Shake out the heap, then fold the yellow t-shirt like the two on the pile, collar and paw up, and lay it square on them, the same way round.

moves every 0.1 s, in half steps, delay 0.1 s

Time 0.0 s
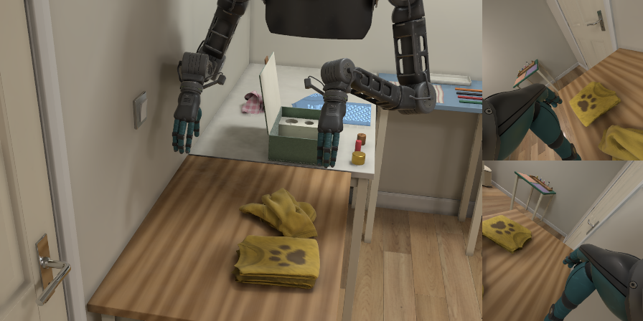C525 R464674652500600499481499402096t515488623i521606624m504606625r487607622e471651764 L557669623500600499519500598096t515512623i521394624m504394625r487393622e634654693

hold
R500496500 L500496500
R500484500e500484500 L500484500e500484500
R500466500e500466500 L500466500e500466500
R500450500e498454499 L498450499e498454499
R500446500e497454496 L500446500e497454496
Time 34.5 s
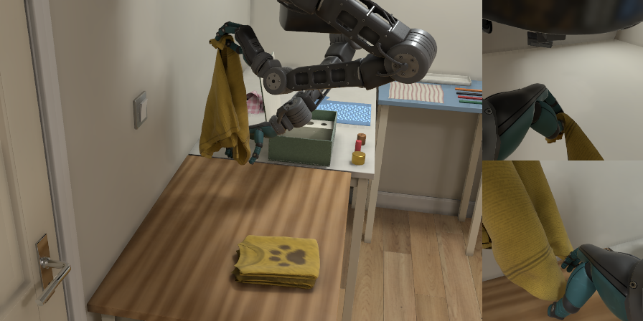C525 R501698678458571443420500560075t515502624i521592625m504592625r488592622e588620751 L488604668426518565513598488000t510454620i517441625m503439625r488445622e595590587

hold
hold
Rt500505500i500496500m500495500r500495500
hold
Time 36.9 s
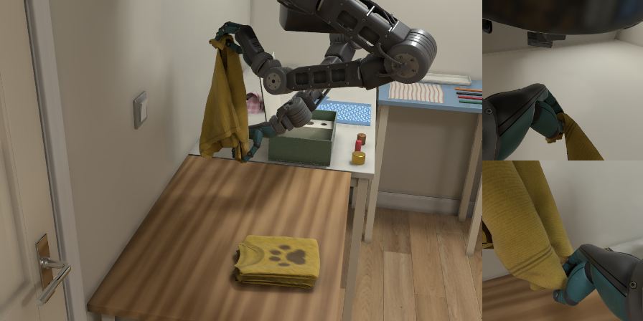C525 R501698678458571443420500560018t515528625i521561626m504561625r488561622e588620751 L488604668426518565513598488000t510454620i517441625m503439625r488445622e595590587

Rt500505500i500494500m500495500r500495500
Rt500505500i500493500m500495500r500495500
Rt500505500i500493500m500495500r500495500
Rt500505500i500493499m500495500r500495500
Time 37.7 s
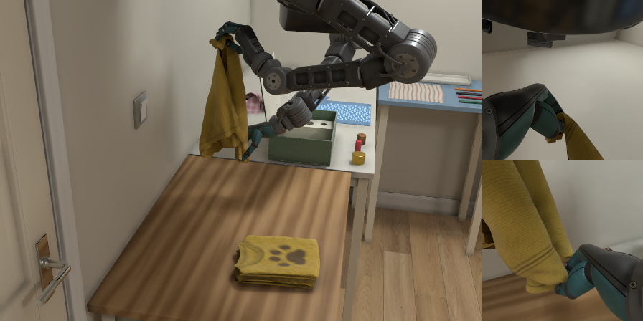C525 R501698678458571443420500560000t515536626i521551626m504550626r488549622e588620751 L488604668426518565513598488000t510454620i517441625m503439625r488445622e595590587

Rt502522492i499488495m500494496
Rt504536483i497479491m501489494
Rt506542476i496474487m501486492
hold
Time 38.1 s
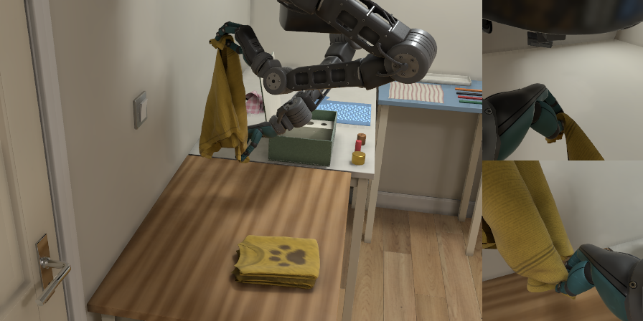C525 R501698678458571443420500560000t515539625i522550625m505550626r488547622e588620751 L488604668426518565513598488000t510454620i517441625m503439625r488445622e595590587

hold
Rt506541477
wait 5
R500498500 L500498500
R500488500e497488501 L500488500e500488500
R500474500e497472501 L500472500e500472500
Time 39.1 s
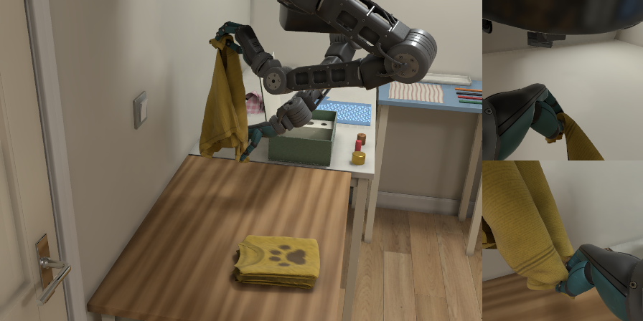C525 R501697678458571443420500560000t515539625i522549625m505550626r488547622e588620751 L488604668426518565513598488000t510454620i517441625m503439625r488445622e595590587

R500456500e499458502 L500456500e502456501
R500446500e503452502 L500446500e503452499
R500446500e503452502 L500444500e503452499
R500452500e502456501 L500452500e500454500
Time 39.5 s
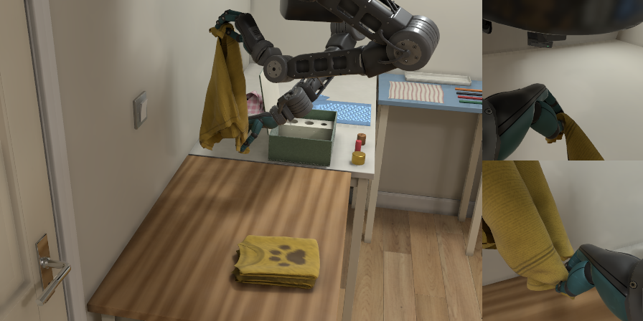C525 R501687678458571443420500560000t515539625i522549625m505550626r488547622e588611752 L488593668426518565513598488000t510454620i517441625m503439625r488445622e595580586

R498456499e500456500 L500456500e500456500
R500456500e500456500 L500456500e500456500
R500456500e500456500 L500456500e500456500
R500458500e500456500 L500458500e499458502
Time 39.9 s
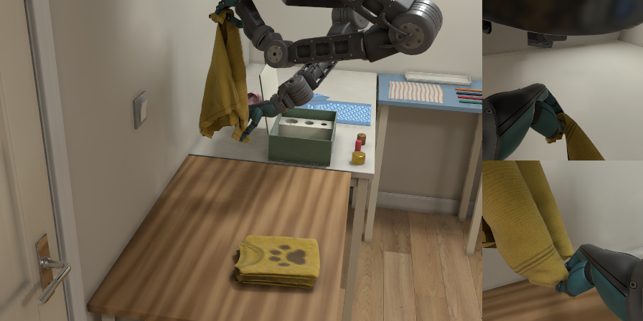C525 R501678678458571443420500560000t515539625i522549625m505550626r488547622e589602752 L488584668426518565513598488000t510454620i517441625m503439625r488445622e595571586

R500464500e497458498 L500464500e499460502
R500478500e495468497 L500476500e496468503
hold
hold
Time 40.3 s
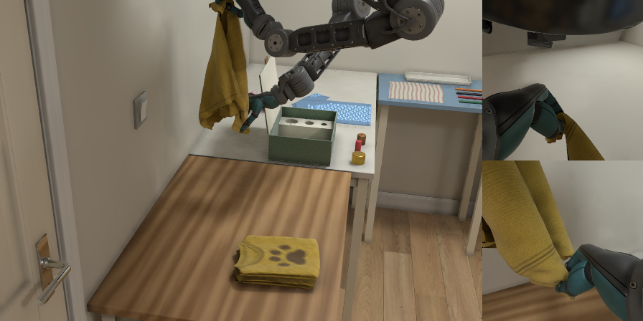C525 R501673678458571444420500560000t515539625i522549625m505550626r488547622e588596752 L488579669426518565513598488000t510454620i517441625m503439625r488445622e595565587

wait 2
R500498500
L500500500
hold
R499500506502496501500 L499502497499504497500
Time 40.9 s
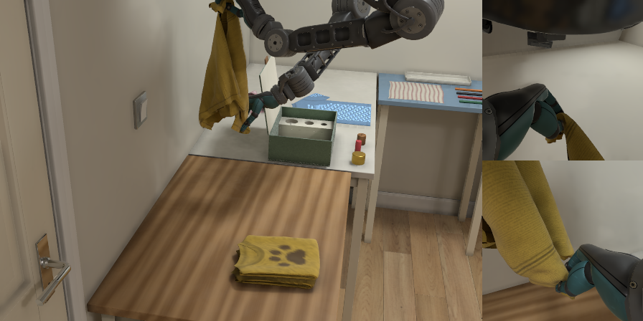C525 R501673678458571443420500560000t515539625i522549625m505550626r488547622e588595751 L488579668426518565513598488000t510454620i517441625m503439625r488445622e595565587

R497498517506490501500 L494504494497510494500e489504478
R493496533511482501500 L490510490492520489500e478508461
R492492544514476503500 L487516486489526487500e467514445
R490488551516472504500 L485522482486530483500e453516433
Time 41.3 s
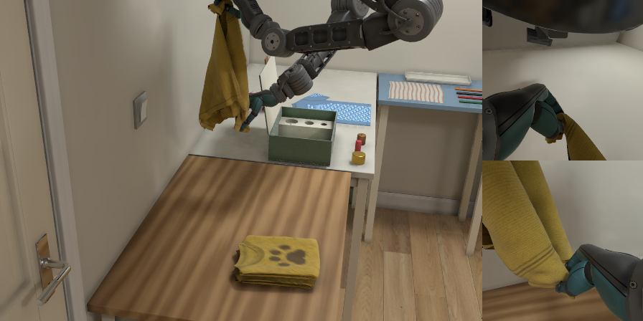C525 R500673682462573444415496553000t515539625i522549625m505550626r488547622e587594759 L487581667434524571517597483000t510454620i517441625m503439625r488445622e591567579

R489484553517470503500 L482524483487530482500i503522491e442518427
R487480552517470503500 L482526483487530482500e434516425
R488478551517470503500 L481528480486530483500e427514425
R488474551516470504500 L481530480486530483500t508473485m501512495e421510429
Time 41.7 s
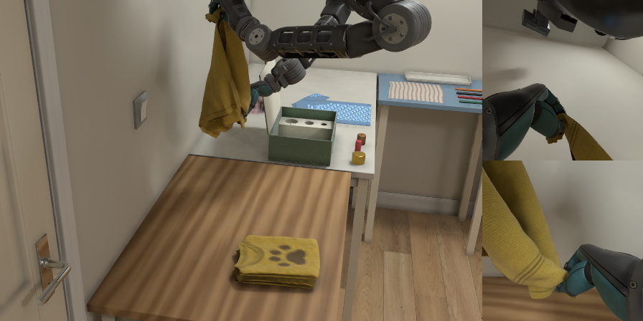C525 R498670693472579446406489533000t515539625i522549625m505550626r488547622e583589773 L484587664454538580523592470000t512453620i522443625m503439625r488445622e578570564

R486472550516470504500 L479532479487530482500e412504428
R485470551517472503500 L479532479486530481500r500501500e401496427
R486468550517472503500 L478534478485530482500e399494435
R486466550517470503500 L477534480486530483500e406496450
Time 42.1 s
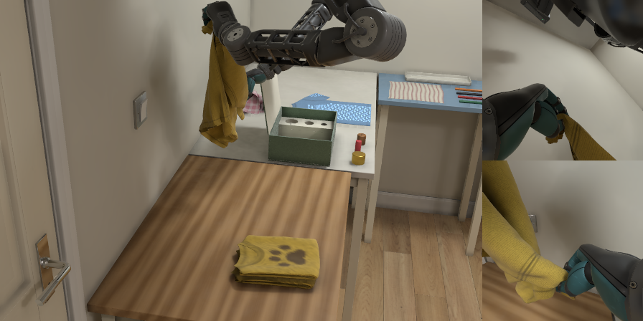C525 R496664703481585451402485512000t515540625i522549625m505550626r488547622e575582788 L481594660477551583527585455000t512453621i523444625m503439625r488446622e559570550

R485464549516470504500 L477536480487530482500e409494461
R485460549511474509500 L478538478484516480500e432484467
R486456550505480512500 L481540476480496478500e461470471
R487448552499484513500 L484544475479482477500e481464473
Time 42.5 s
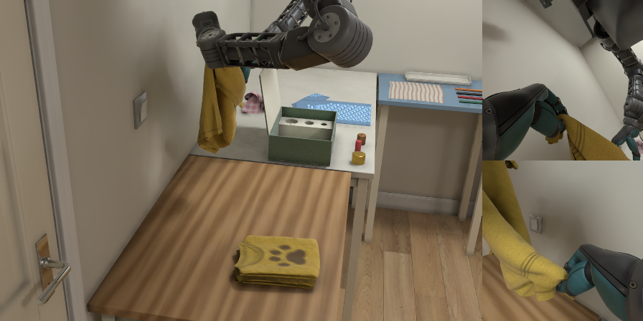C525 R493657713486589456402480492000t515540625i522549625m505550626r488547622e569571800 L477602656496561579530576443000t512453621i523444625m503439625r488446622e545567543

R484440553498486515500 L481544476479478477500e478462474
R483430552498484515500 L477548476478478478500e469464474
R484422553498484515500 L478550474478478478500e457462474
R481416556498484515500 L476552473478478478500t508472484
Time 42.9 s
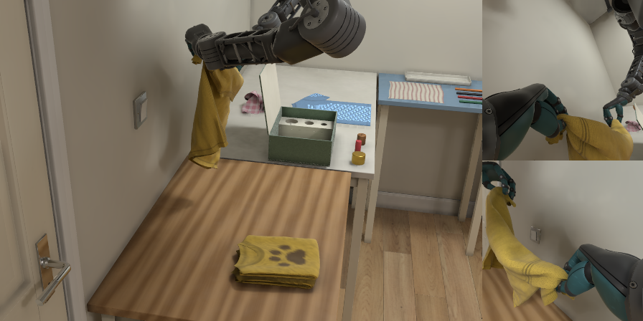C525 R490643723482587454406470481000t515540625i522549625m505550626r488547622e569556807 L473611650496573569550561438000t512453621i523444625m504439625r488446622e539560538

R483412552498484515500 L477552471478478478500
R482420540497486514500 L479546477481482480500m501513495
R486436529496488511500 L483538481485486485500i497520491
R493462517 L490522485490492490500
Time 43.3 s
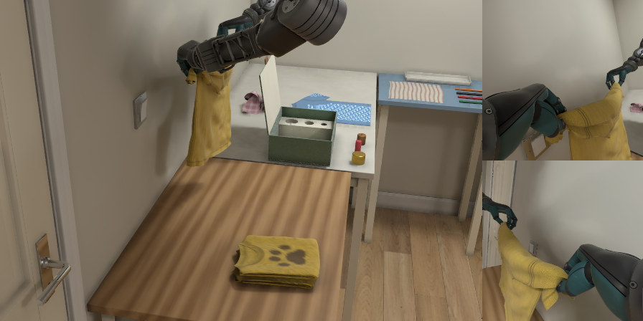C525 R487628732479585451412462472000t514540625i522549625m505550626r488547622e559537814 L469621645498581559565546439000t511453621i523444625m504439625r488446622e530555535

L497510494r500501500
Li501521490m501514494
R500500500499500502500
hold
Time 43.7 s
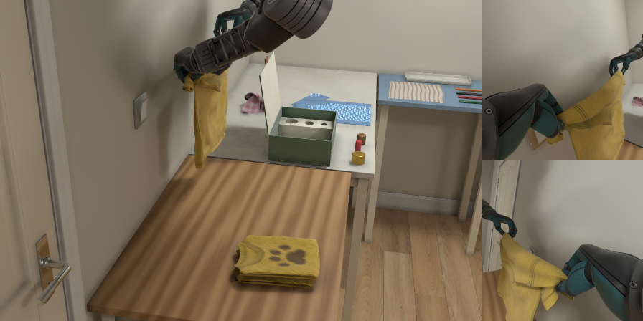C525 R486624734478584450413460471000t514540625i522549625m505550626r488547622e551529816 L468624643500583555569540439000t508453621i518443625m503438626r488446622e525552534

hold
Li496518491
hold
hold
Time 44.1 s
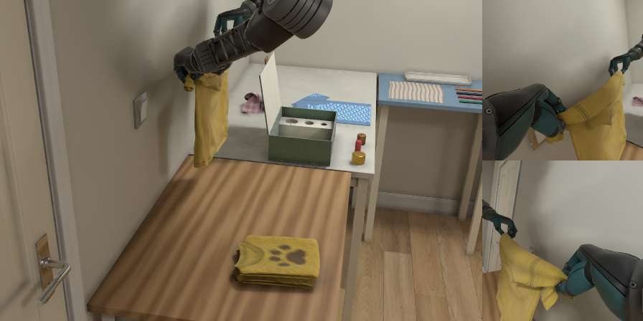C525 R486623734478583449414459471000t514540625i522549625m505550626r488547622e551529816 L468624643500583555569540439000t510453621i523446624m504438626r488447622e525552534

Lt510472484
hold
hold
hold
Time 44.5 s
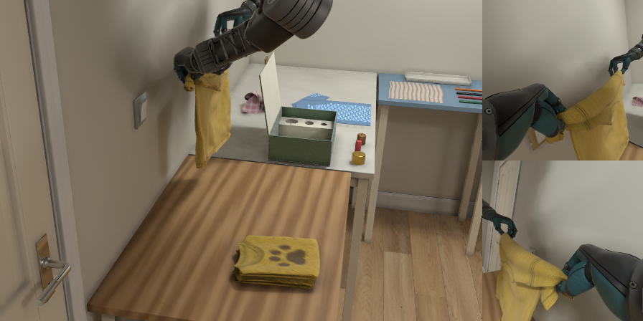C525 R486623734478583449414459471000t514540625i522549625m505550626r488547622e551529816 L468624643500583555569540439000t510453621i523446624m504438626r488447622e525552534

hold
hold
hold
hold
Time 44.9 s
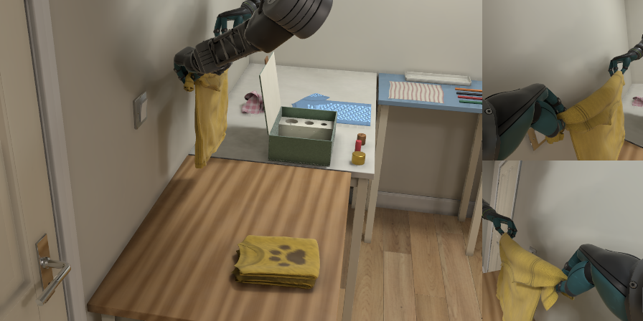C525 R486623734478583449414459471000t514540625i522549625m505550626r488547622e551529816 L468624643500583555569540439000t510453621i523446624m504438626r488447622e525552534

hold
hold
hold
hold
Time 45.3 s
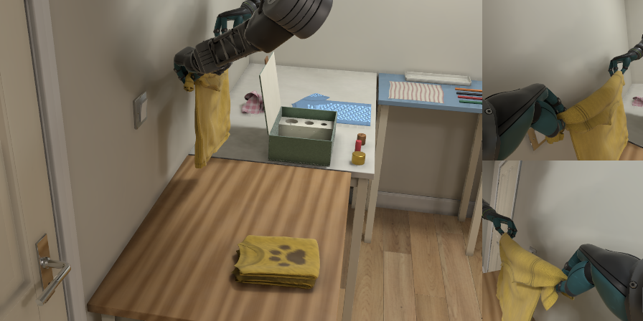C525 R486623734478583449414459471000t514540625i522549625m505550626r488547622e551529816 L468624643500583555569540439000t510453621i523446624m504438626r488447622e525552534

hold
hold
hold
hold
R498510499 L498508499
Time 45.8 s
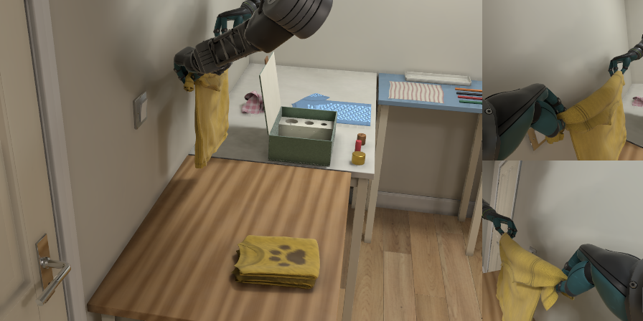C525 R486623734478583449414459471000t514540625i522549625m505550626r488547622e551529816 L468624643500583555569540439000t510453621i523446624m504438626r488447622e525552534

R497518501 L498518499
R501520503501502498500 L498526499500498500500
R502512505e505508498 L499524502
R501508503e497498498 L499524502
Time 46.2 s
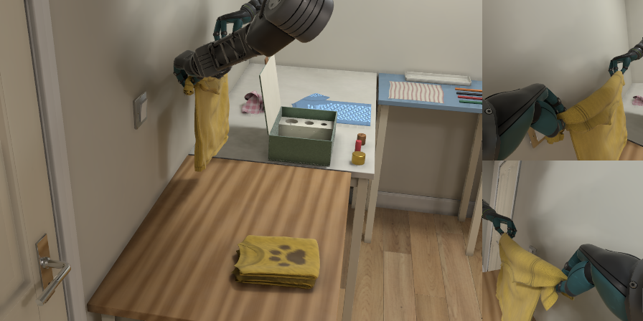C525 R486626734478584450413459471000t514540625i522549625m505550626r488547622e555533815 L467627643499583555569540440000t510453621i523446624m504438626r488447622e527556535

R499504502e496496500 L499524502499500502500
Re498496499 L497526501
L498526499
L497524501498500499500
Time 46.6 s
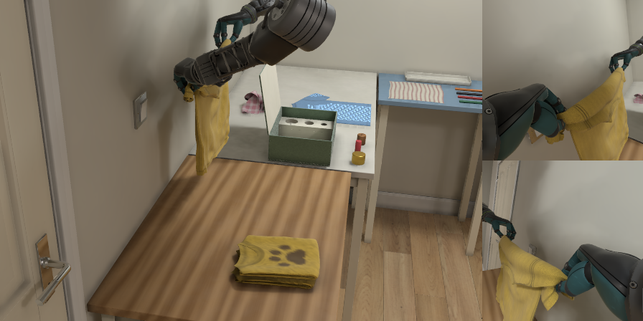C525 R486627734478584450413460471000t514540625i522549625m505550626r488547622e554533815 L467632644499584555569541440000t510453621i523446624m504438626r488447622e528559537

L500524500
L497522501
L500526500500498500500
L497524501
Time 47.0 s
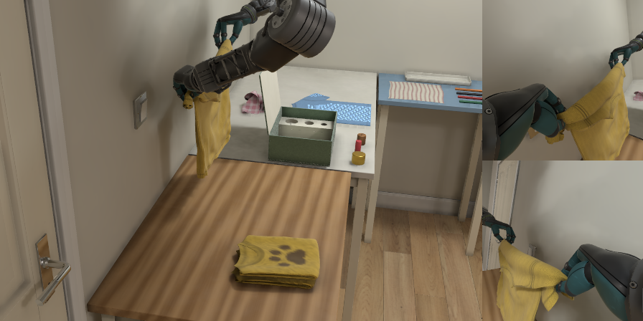C525 R486627734478584450413460471000t514540625i522549625m505550626r488547622e555534815 L467637644499584554569540440000t510453621i523446624m504438626r488447622e529564539

L500526500
L498520499
L500514500
L500504500497500501500
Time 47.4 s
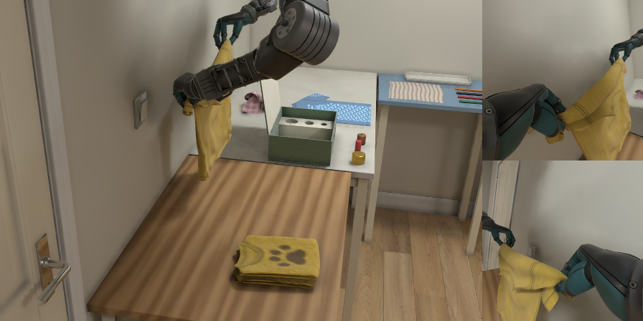C525 R486627734478584450413460471000t514540625i522549625m505550626r488547622e555533815 L466642644498584554570540440000t510453621i523446624m504438626r488447622e531568541

L500500500
hold
hold
hold
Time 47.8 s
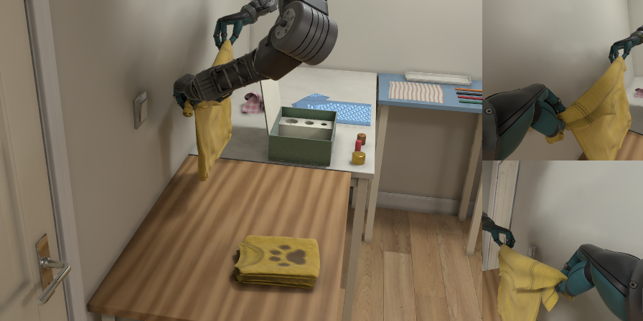C525 R486627734478584450413460471000t514540625i522549625m505550626r488547622e555533815 L466642644498585553569539440000t510453621i523446624m504438626r488447622e530567540

hold
Re505502498
hold
hold
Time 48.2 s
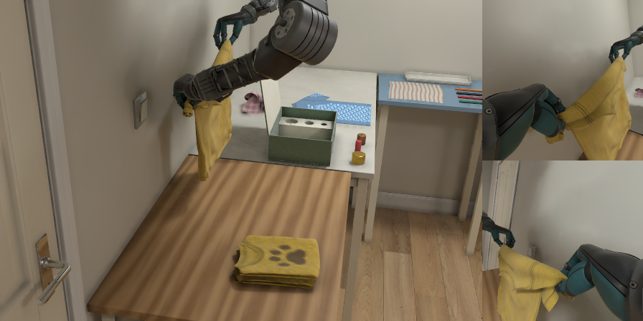C525 R486627734478584450413460471000t514540625i522549625m505550626r488547622e556534815 L466642644498585553570539440000t510453621i523446624m504438626r488447622e530567541

hold
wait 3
Le513508505
hold
R500498500 L500500500e528516511
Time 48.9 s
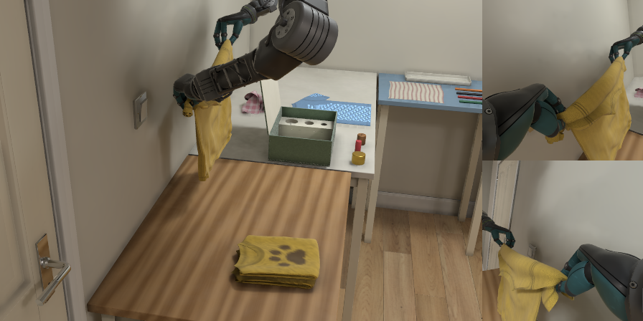C525 R486627734478584450413460471000t514540625i522549625m505550626r488547622e555534815 L466642644498585553569539440000t510453621i523446624m504438626r488447622e531568541

Le532520516
Le539524520
L500500500502500501500e542526523
Le552530531
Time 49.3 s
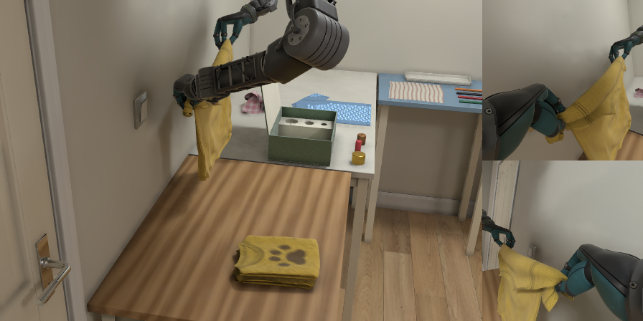C525 R485627734478584450413460471000t514540625i522549625m505550626r488547622e555533815 L466642644498585553570539440000t510453621i523446624m504438626r488447622e539573545

L500500500e557536541
R500500500 Le563540551
Le565542561
L500500500e562542569
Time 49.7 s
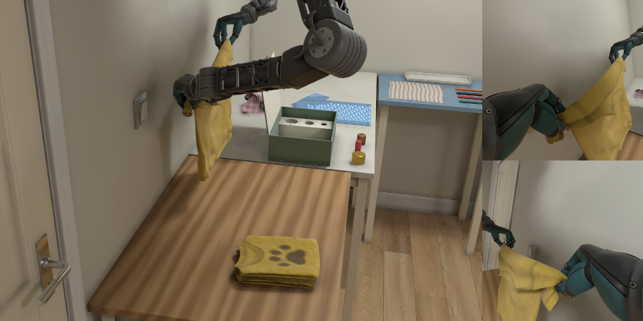C525 R486627734478584450413460471000t514540625i522549625m505550626r488547622e555534815 L466642644498584554569540440000t510453621i523446624m504438626r488447622e548578551

Le551536565
R500500500
hold
hold
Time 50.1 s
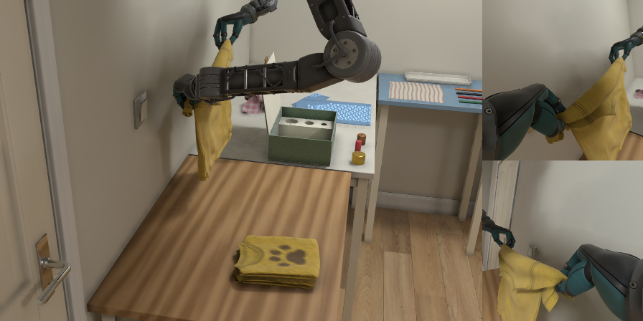C525 R486627734478584450413460471000t514540625i522549625m505550626r488547622e556534815 L466642644498584554570540440000t510453621i523446624m504438626r488447622e558585563

hold
hold
hold
R500500500502500501500 L500500500498500499500
R497504501505502498500 L497498501497500498500
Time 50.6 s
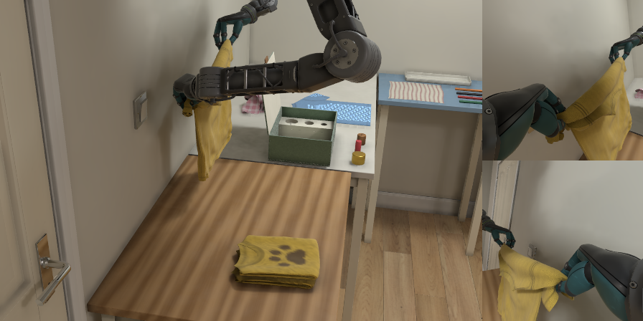C525 R486627734478584450413460471000t514540625i522549625m505550626r488547622e556534815 L466642644498584554570540440000t510453621i523446624m504438626r488447622e558585563

R493508501507502495500 L495496502492498498500
R488510500509504491500e518518496 L492494502488496498500
R487512499513506489500e516520495 L491492504484494496500
R488514498515506490500 L489492503484494496500
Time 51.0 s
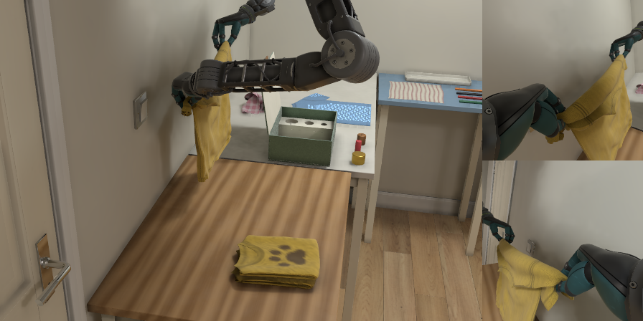C525 R484629735481588457410466471000t514540625i522549625m505550626r488547622e559538814 L465642644499588547572533439000t510453621i523446624m504438626r488447622e556585561

R489512496512504491500 L489492503484496496500
R490514497512504491500 L491494504484496496500
R486512497515504490500 L488494505484496496500
R486514497516506488500 L491494504482494495500
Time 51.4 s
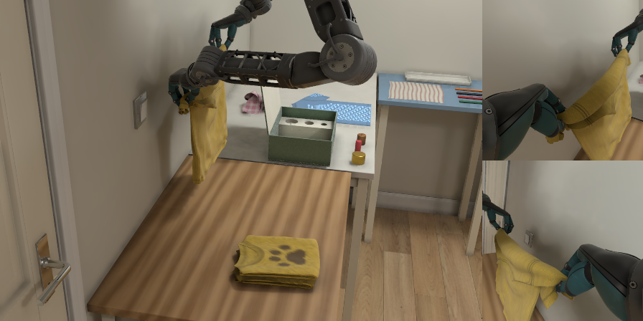C525 R481632735485593466407475472000t514540625i522549625m505550626r488547622e560542813 L463641644500593537575524438000t510453621i523446624m504438626r488447622e556588566

R486516497517506486500 L486492504480494496500
R488518498517506486500 L488492505480494496500
R486518497517506486500 L486492504481494494500
R486518497517506486500 L486494504481494494500
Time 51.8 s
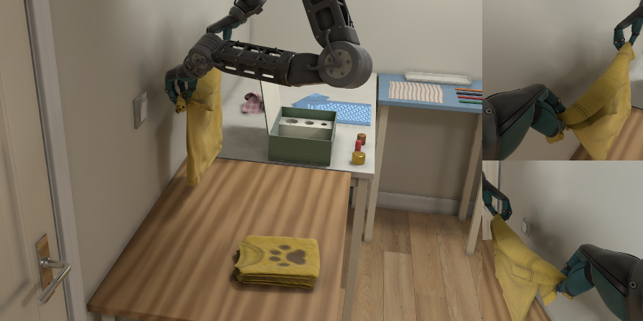C525 R479636735492597477404486474000t514540625i522549625m505550626r488547622e557549812 L461639645502597524578513439000t510453621i523446624m504438626r488447622e555593572

R487516499516504488500 L488494505482494495500
R491512500512504491500 L491494504486496497500
R496506500507502495500 L496496500492498498500
R498502499
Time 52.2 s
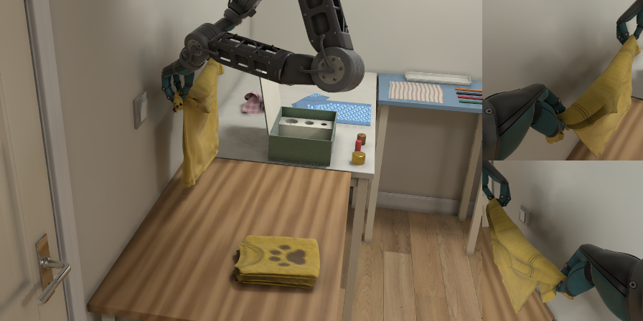C525 R477638735498599485403495476000t514540625i522549625m505550626r488547622e555554811 L459638645504599514580505441000t510453621i523446624m504438626r488447622e553596576

hold
hold
hold
hold
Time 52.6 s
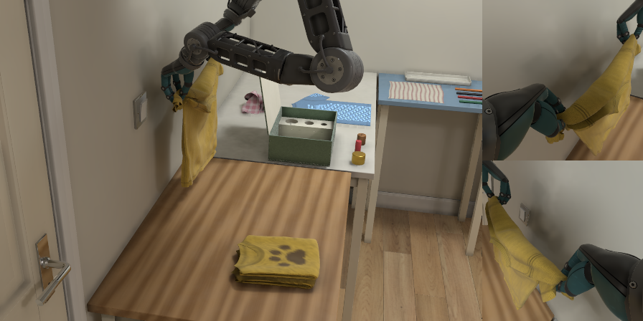C525 R477639735498599486403495476000t514540625i522549625m505550626r488547622e555554811 L459638645504599514580505441000t510453621i523446624m504438626r488447622e553596576

hold
R499500502
hold
hold
hold
